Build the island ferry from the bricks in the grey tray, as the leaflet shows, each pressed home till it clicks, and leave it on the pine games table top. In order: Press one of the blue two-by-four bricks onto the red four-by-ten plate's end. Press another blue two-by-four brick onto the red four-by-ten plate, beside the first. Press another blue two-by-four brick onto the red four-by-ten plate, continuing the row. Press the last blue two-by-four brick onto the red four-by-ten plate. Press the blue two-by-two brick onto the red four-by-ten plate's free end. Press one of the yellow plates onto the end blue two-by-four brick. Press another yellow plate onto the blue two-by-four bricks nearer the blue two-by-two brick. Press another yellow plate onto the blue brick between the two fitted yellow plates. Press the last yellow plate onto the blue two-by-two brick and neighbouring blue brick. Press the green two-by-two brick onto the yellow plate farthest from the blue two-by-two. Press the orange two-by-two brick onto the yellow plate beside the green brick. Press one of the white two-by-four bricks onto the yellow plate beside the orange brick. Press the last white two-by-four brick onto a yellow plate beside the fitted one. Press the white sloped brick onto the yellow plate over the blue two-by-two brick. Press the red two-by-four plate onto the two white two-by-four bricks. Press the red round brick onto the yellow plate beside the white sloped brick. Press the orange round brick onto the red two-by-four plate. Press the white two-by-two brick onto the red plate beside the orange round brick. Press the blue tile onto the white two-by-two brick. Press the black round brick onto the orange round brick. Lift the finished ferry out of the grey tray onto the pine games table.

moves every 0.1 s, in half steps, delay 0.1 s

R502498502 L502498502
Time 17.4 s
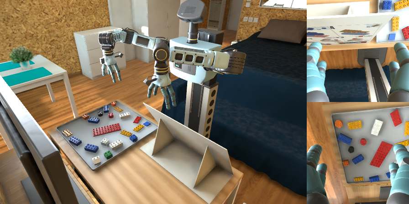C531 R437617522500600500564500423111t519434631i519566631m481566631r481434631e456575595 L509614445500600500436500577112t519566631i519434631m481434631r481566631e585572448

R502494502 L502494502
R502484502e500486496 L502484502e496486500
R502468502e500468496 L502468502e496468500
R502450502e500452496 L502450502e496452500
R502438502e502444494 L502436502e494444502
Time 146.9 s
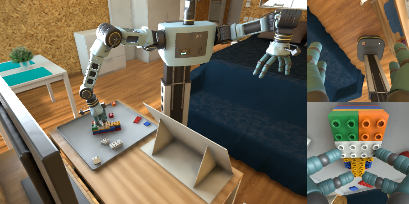C531 R428669476525597508475499597047t519469615i519532616m481515607r481485607e450549484 L631585451500600500403500477112t519566631i519434631m481434631r481566631e661543520

R500496502t500488513i500515515m500517508r500484508
R500494504t500486515i500514516m500521518r500479518
R502494506t500497509i500514514
R504492504t500502499i500511508m500512510r500487510
R504486502i500502505m500507505r500493504
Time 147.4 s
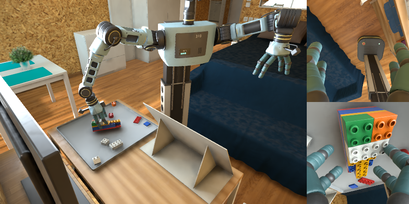C531 R428667476525596508475498597080t519457630i519553632m481537624r481463625e450548485 L631585452500600500403500477112t519566631i519434631m481434631r481566631e661543520

R502476500r500496502
R502476502i500495500
Ri500492497
Ri500491492
hold
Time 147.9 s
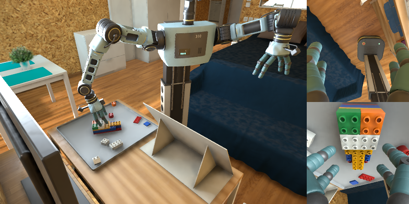C531 R428663476526596507475500597070t519458627i519545632m481541627r481459626e451545485 L631585452500600500403500477112t519566631i519434631m481434631r481566631e661543520

hold
hold
hold
R504486500500502500500t500504494i500495492m500495492r500506492
R508478494500506500500t500506492
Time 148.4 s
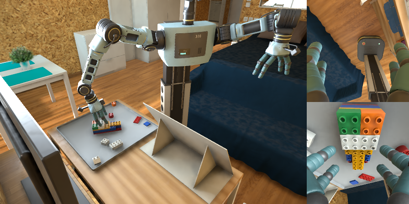C531 R428663475526596507475500597065t519459625i519540625m481540625r481460625e451544485 L631585451500600500403500477112t519566631i519434631m481434631r481566631e661543520

R522476473500524500500i500495494m500496494r500504494
R541482450500544500500t500503499i500495499m500495499r500505499
R558490425500566500500t500500499i500500499m500500499r500499499
R567496410500580500500t500504499i500494499m500494499r500506499e529488482
R572498402500588500500t500508497i500489496m500489496r500511496e523488489
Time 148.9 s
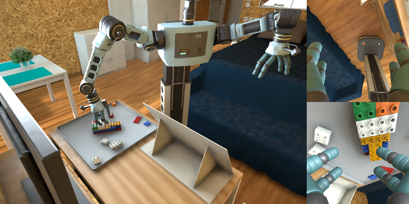C531 R436660463527596498510499600053t519465619i519534620m481534619r481466619e457541482 L631585451500600500403500477112t519566631i519434631m481434631r481566631e661543520

R572498400498588500500t500499500i500502500m500502500r500498500e516488495
R568500402498586500500t500497499i500505499m500505499r500495499e516492493
R563504408498580500500t500496500i500506500e521500485
R550516425498568498500e523514477
R539528444498552498500t500499500r500499500
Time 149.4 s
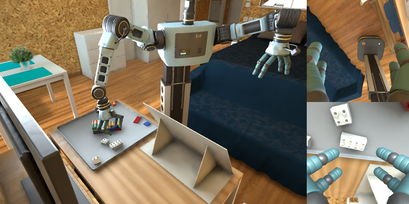C531 R451661442521596483566499576053t519465618i519535618m481535618r481465618e462540479 L631585451500600500403500477112t519566631i519434631m481434631r481566631e661543520

R524530465498534500500
R515526479498520500500
R506514492498510500500
hold
hold
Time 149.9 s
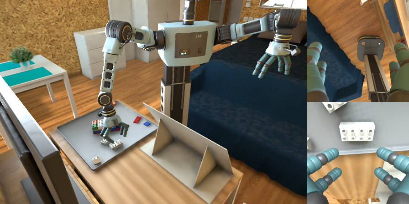C531 R454666437518596479577500563054t519465618i519535618m481535618r481465618e464544476 L631585451500600500403500477112t519566631i519434631m481434631r481566631e662543521

hold
hold
R502510502
R500524502
R500542502
R498552502
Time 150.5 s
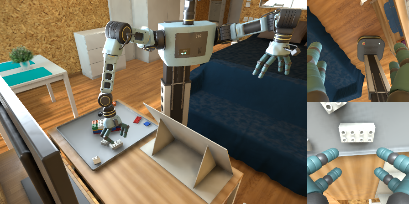C531 R454668437518596479577499563054t519465618i519535618m481535618r481465618e463547475 L631585451500600500403500477112t519566631i519434631m481434631r481566631e662543521

R500548502498500502500
R500536504
R500520504
hold
hold
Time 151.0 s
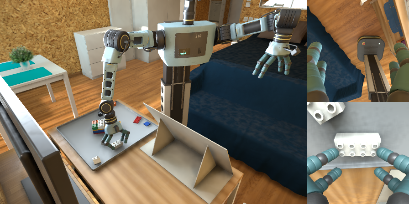C531 R454677437517596479577500564054t519465618i519535618m481535618r481465618e461553475 L631585451500600500403500477112t519566631i519434631m481434631r481566631e662543521

hold
hold
Rt500508494m500492494r500508494
R500500502t500511491m500489491r500511491
Rt500510492m500489492r500511492
Rt500501501i500491497m500497501r500503501
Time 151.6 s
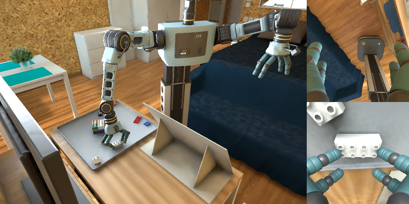C531 R453677437517596479577500563049t519471613i519537619m481527612r481473612e461553475 L631585451500600500403500477112t519566631i519434631m481434631r481566631e661543521

Rt500501502
Ri500489497m500500504r500500504
Rt500507496i500488494m500494497r500506497
Rt500509494i500487494m500493495r500507495
R500498502m500494495r500506495
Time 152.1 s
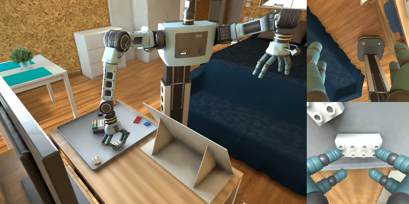C531 R454677437517596479577500563046t519470614i519533616m481521611r481478611e461554474 L631585451500600500403500477112t519566631i519434631m481434631r481566631e661543520

R500486502t500510495i500485494
R500470502i500484493m500498499r500502499
R500438504500504500500t500510495i500483492m500498499r500502499
R496412508500512500500i500482491m500498499r500503499e521424517
R485410523500536500500e512418529
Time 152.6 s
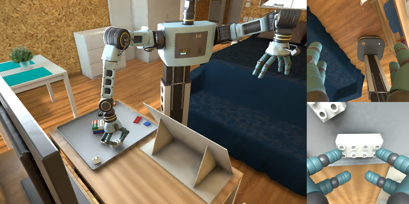C531 R453670437517596478578500563046t519470614i519533616m481518608r481482608e462546476 L630585451500600500403500477112t519566631i519434631m481434631r481566631e661543521

R472428538500564500500t500512494i500480490m500497499r500503499
R459456550500584500500
R453478557500592500500t500513493i500478489m500497499r500502499
R451492559500594500500
R450498563500596500500e405500596
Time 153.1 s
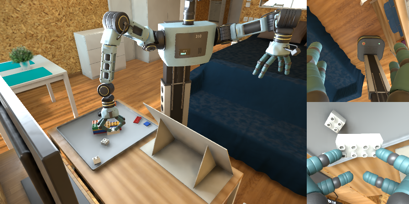C531 R446658445504596472599501516046t519471613i519533616m481515607r481485607e457534487 L631585451500600500403500477112t519566631i519434631m481434631r481566631e661543520

R454500567502596500500e379526629
R462502568502590498500e388542635
R473504556502572498500e424542601
R480502539500552500500e448540575
R484500527500540502500e456544571
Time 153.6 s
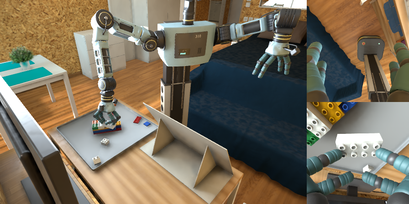C531 R435658459486596476587500450046t519471613i519533616m481514607r481486607e437540511 L630585452500600500403500477112t519566631i519434631m481434631r481566631e661543520

R485498525500536502500e457556581
R485498525500534502500t500512494i500479489m500501500r500499500e459570589
R486498527500534502500i500478489m500499500r500501500e465580588
R487498525500532502500e473588584
R489500523500532500500m500499500e481592583
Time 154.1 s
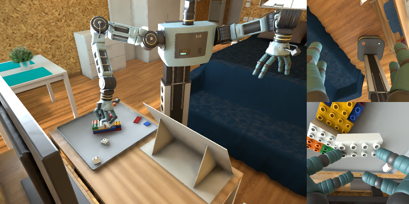C531 R432658464480596480572501431046t519471613i519533616m481514607r481486607e428554529 L631585451500600500403500477112t519566631i519434631m481434631r481566631e661543520

R491500521500530500500e490600577
R491500521500530500500t500510496i500482492m500504502r500496502e500604572 Le500504498
R491500523500530500500t500506497i500487494m500508503r500492503e510606566
R488502527498538500500e522618567
R482508535498548500500e544648570
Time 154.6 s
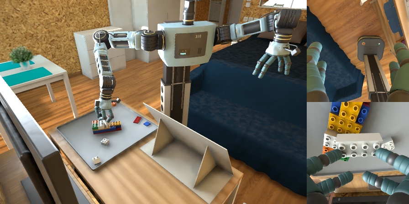C531 R429658468476596486554501416046t519471613i519533616m481518609r481482609e429576546 L631585451500600500403500477112t519566631i519434631m481434631r481566631e661543520

R484512537498552498500t500507497m500501501r500499501e558654561
R490514531500542498500t500508496i500485493m500498499r500502499e556626537
R497510520500528498500t500509495i500483491m500496498r500504498e541580516
R499506510500514500500t500510495i500481491m500495498r500505498e522540505
Rt500511494i500479489m500495497r500505497
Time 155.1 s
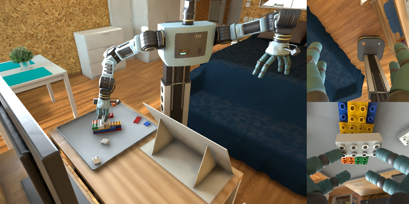C531 R426661475474596493527501404046t519471613i519533616m481518609r481482609e439599555 L631585451500600500403500477112t519566631i519434631m481434631r481566631e661544520

Rt500511495i500480490m500498499r500502499
Rt500507497i500486493m500504502r500496502
Rt500506497i500487494m500506503r500494503
R502500504498502502500
R504504508494504504500t500507497m500502501r500498501e515516513
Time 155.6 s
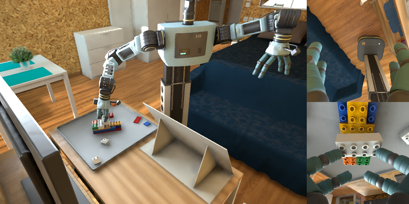C531 R425661475473596494525501403046t519471613i519533616m481519609r481481609e439600555 L631585451500600500403500477112t519566631i519434631m481434631r481566631e661544520

R505510512492504504500t500508496i500485492m500499499r500501499e523524521
R505520510t500509495i500483491m500497498r500504498e523524517
R502524508496502502500t500511495i500481491m500495498r500505498e515516509
R500524502t500512494i500479489m500495497r500505497e508512502
R498518502t500513494i500478489m500495498r500505498
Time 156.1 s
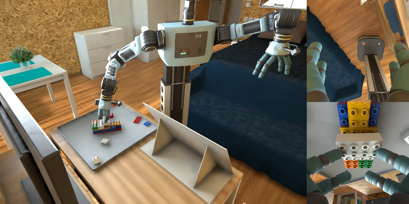C531 R426665476471595491523498403046t519471613i519533616m481517608r481483608e443604558 L631585452500600500403500477112t519566631i519434631m481434631r481566631e661544520

Rt500510495i500482491m500501500r500499500
R500504502t500506497i500487494m500507504r500493504
hold
Rm500505502r500495502
Rt500507497m500501500r500499500
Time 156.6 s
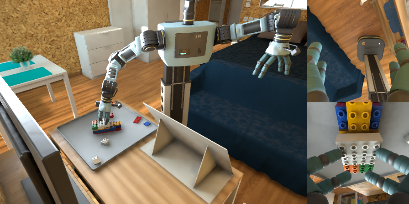C531 R426667476471595491523497403046t519470614i519533616m481520610r481480610e443604557 L631585451500600500403500477112t519566631i519434631m481434631r481566631e661544520

Rt500509496i500484492m500497498r500503498
R500500502t500510495i500482491m500495497r500505497
R502502502t500511494i500480490m500494497r500506497
R502504502t500512494i500478489m500495498r500505498
R500508502i500478488
R498514502t500510495i500482491m500502501r500498501
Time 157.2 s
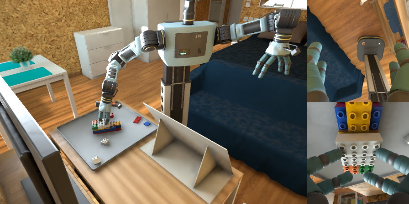C531 R426667476471595491523497403046t519470614i519533616m481515607r481485607e443604557 L631585451500600500403500477112t519566631i519434631m481434631r481566631e661544520

R498520502t500508496i500485492m500505502r500495502
R498526502500500500500t500509496i500483492m500503502r500497502
R496528500t500511495i500481490m500499500r500501500
Rt500512494i500480490m500497499r500503499
Rt500513493i500478489m500496498r500504498
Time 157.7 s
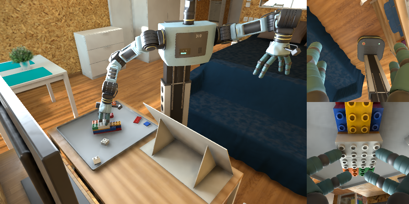C531 R426669476471595490523496403046t519470614i519533616m481517608r481483608e443604557 L631585452500600500403500477112t519566631i519434631m481434631r481566631e661544520

hold
hold
R498512502t500508497i500487495
R500504502t500501500i500499500m500501501r500499501
R500500502t500496503i500503503m500503501r500497501
R500496502t500493505i500506506m500506501r500494501
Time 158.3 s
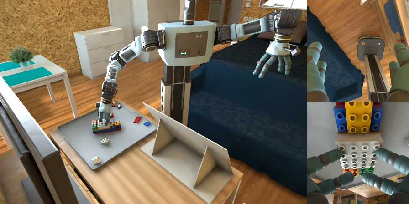C531 R426669476472595490523497403047t519470614i519533616m481514607r481486607e443604557 L631585452500600500403500477112t519566631i519434631m481434631r481566631e661544520

R500494502t500490510i500511514m500512504r500488504
R500492502t500484517i500517515m500521518r500478518
R500488502t500491512i500514511
R500480502t500498505i500505504m500513511e502500502
R500474502t500505496i500496500m500509505r500492505
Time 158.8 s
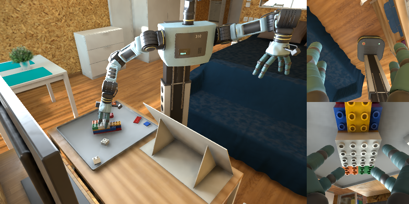C531 R426667476471595490523497403080t519454631i519550632m481535623r481465623e443604558 L631585451500600500403500477112t519566631i519434631m481434631r481566631e661544520

R500472502i500491494r500495502
R500478502
hold
hold
hold
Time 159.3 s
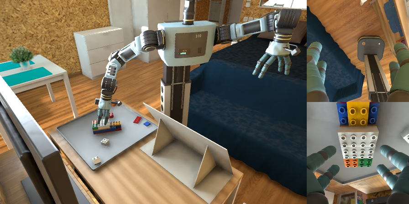C531 R426663476471595490523497403066t519459627i519541627m481541626r481459626e443603558 L631585451500600500403500477112t519566631i519434631m481434631r481566631e661544520

R502488498500496500500t500503495i500495492m500494492r500505492e490488497
R501476490500490500500t500514485i500486485m500486485r500514485e479476491
R504474462500468502500i500487486m500487486
R506482432500446504500t500510489i500490490m500490490r500510490
R508492403498426504500t500501499i500500499m500500499r500500499
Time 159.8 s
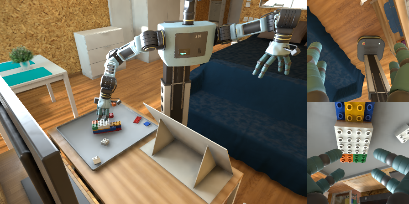C531 R426659470472595486538498408038t519473612i519528612m481527612r481472612e438599554 L631585452500600500403500477112t519566631i519434631m481434631r481566631e661544520

R509496387496414504500t500503499i500495498m500495498r500505498e466472426
R511498381496406504500t500502498i500498498m500498498r500502498e469470422
R513496381494404504500t500502497i500498497e467452414
R513494383494402504500t500501498i500499498m500499498r500501498e464422402
R513494385494402504500i500499499m500499499r500501499e469400388
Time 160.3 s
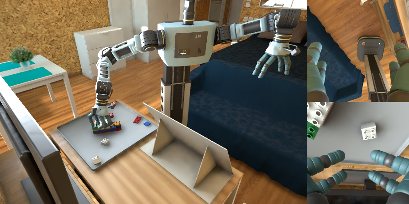C531 R429659445485594469588499452033t519475610i519525610m481525610r481475610e430589536 L631585451500600500403500477112t519566631i519434631m481434631r481566631e661544520

R513496385494402502500t500505497i500493496m500493496r500507496e485396375
R515498385492404500500t500502499i500497499m500497499r500503499e502408366
R515500387492406500500i500500501m500500501r500500501e526430362
R514504393490412501500t500499501i500502501m500502501r500498501e542460363
R511516409492424500500t500499501e549494379 Le498496500
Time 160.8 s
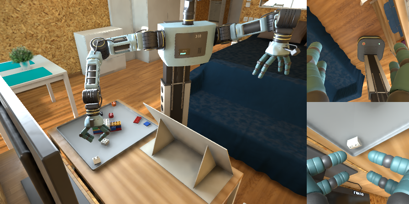C531 R432660420509593464598499521028t519478608i519522609m481522609r481478609e432571507 L631585451500600500403500477112t519566631i519434631m481434631r481566631e661544520

R508528427492440500500i500501500m500501500e552526401
R509536455494460498500e544534429
R507534476496476498500
hold
R502506498
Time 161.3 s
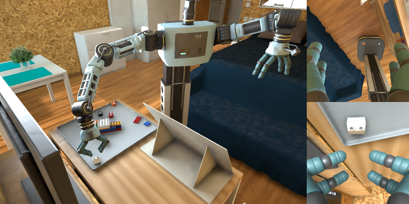C531 R434666409521591465587499550030t519477609i519523609m481523609r481477609e440576492 L631585451500600500403500477112t519566631i519434631m481434631r481566631e661543521

hold
hold
hold
R500510504
R500524504
R498542504498500502500
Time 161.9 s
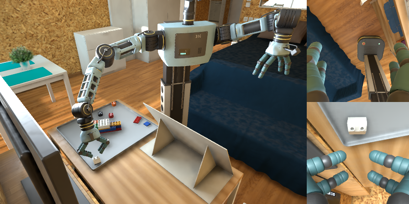C531 R434668409521591465587500550030t519477609i519523609m481523609r481477609e441577491 L631585451500600500403500477112t519566631i519434631m481434631r481566631e661543521

R498552504
R500550504
R500538504
R502520504
hold
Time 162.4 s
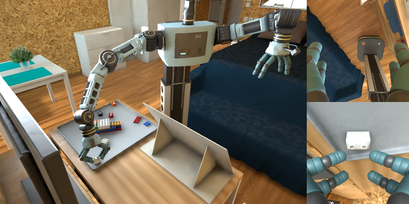C531 R433677409520591464587500550030t519477609i519523609m481523609r481477609e445583488 L631585451500600500403500477112t519566631i519434631m481434631r481566631e661543521

hold
hold
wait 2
Rt500505500i500495500m500495500r500505500
hold
Rt500505500i500495500m500495500r500505500
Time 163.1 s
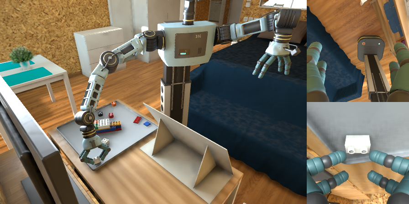C531 R434678410520591464587501550025t519479609i519521609m481521609r481479609e445583488 L631585451500600500403500477112t519566631i519434631m481434631r481566631e661543521

Rt500499500i500501500m500495500r500505500
Rt500499500i500501500m500495500r500505500
Rm500495500r500505500
Rm500495500r500505500
Rm500495500r500505500
